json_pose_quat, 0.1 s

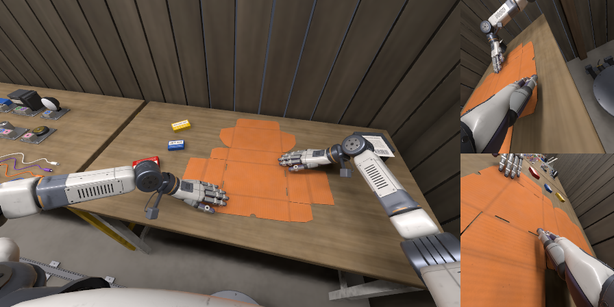R 609 -207 -14, 2 4 -100, 26 96 4, 30, tips 55 104 74, 27 144 97, 4 153 102, -17 145 97, -39 121 88. L 393 178 -15, 2 -3 -100, -27 96 -4, 30, tips 56 -104 74, 27 -144 97, 4 -154 101, -18 -145 98, -40 -121 88. Base. Camera 126 14 591, 66 11 -74, 17 -99 0
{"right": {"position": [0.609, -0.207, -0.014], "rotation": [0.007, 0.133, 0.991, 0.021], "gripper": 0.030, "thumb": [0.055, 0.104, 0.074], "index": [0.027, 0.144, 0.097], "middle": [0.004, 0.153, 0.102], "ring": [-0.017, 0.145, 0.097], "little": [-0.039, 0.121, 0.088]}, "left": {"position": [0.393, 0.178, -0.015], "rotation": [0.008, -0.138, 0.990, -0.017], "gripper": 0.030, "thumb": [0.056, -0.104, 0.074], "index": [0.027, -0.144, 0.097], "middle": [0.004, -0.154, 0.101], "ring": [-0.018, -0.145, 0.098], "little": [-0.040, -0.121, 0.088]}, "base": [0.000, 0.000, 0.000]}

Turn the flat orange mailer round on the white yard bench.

{"right": {"position": [0.608, -0.209, 0.003], "rotation": [-0.002, 0.139, 0.990, -0.002], "gripper": 0.024, "thumb": [0.055, 0.104, 0.075], "middle": [-0.001, 0.143, 0.112], "little": [-0.040, 0.122, 0.085]}, "left": {"position": [0.390, 0.179, 0.003], "rotation": [0.003, -0.134, 0.991, -0.002], "gripper": 0.023, "thumb": [0.056, -0.103, 0.074], "index": [0.027, -0.143, 0.096], "middle": [0.011, -0.140, 0.115], "ring": [-0.018, -0.145, 0.097], "little": [-0.040, -0.122, 0.085]}}
